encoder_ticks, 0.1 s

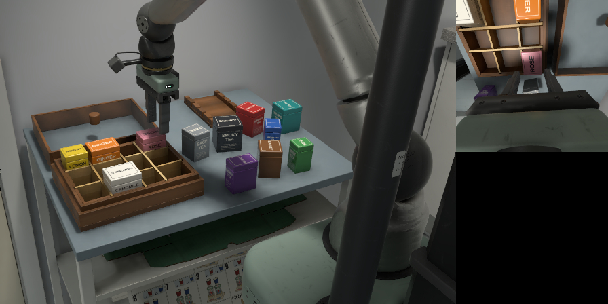R joints -19 30 2 101 0 49 -73, 529 185 106, 0 2 -100, 100 6 0, 51. Torso joints 475. Base. Camera -416 553 620, 75 -44 -50, -48 -88 4
1837,2390,2076,3192,2042,2605,1221,51,475,0,0,2048

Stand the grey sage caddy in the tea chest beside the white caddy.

1879,2375,2080,3216,2035,2601,1161,64,475,0,0,2048
